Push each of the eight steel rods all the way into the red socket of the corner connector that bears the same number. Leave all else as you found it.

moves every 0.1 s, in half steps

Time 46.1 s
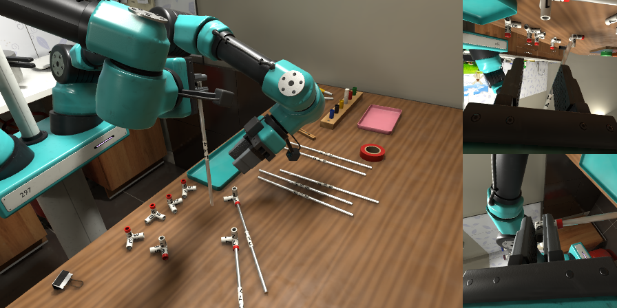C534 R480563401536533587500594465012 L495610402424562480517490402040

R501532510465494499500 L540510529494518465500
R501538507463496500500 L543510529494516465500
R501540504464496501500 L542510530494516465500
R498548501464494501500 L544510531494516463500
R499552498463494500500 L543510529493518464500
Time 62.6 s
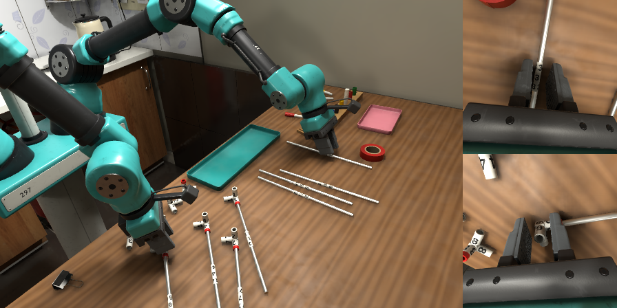C534 R457632365525597506524500403027 L558631439534591474438500421021

L506516495
L505512496
hold
hold
L501502502500500500479
hold
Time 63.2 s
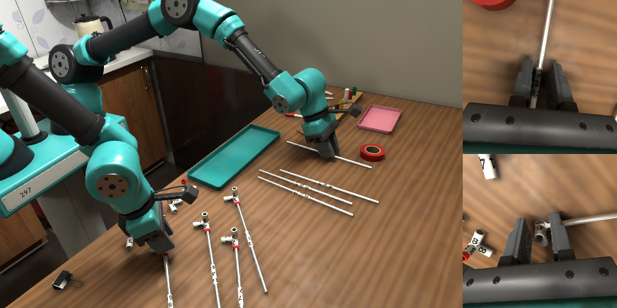C534 R457632365525597506524500403027 L559634438534591474438500421021

hold
L503502500
R500500500
hold
L500502500
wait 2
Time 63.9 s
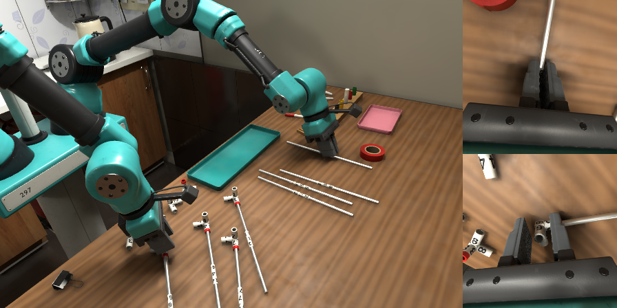C534 R456632365525597506524500403027 L559634438534591474438500421007

R497468500 L477470491501496507500
R493436498499498498473 L451440479502494514500
R489428496496490498500 L426434466504490520500
R486446493492482499500 L410458459506488529500
R485448492489476499500 L400464454506486532500
